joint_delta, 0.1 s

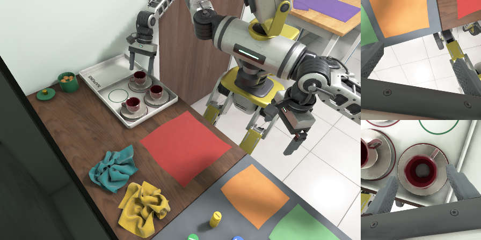R joints 73 130 -86 139 94 -52 -10, 240 -409 82, 38 13 -91, 31 -95 0, 76. L joints 102 60 -71 129 114 -109 34, 303 218 222, 0 0 -100, -63 -78 0, 110. Torso joints 317. Base. Camera 813 236 750, -53 -38 -76, -63 78 5

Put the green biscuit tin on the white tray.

R495481548478508474563500 L499500500500499500500500 B500500500
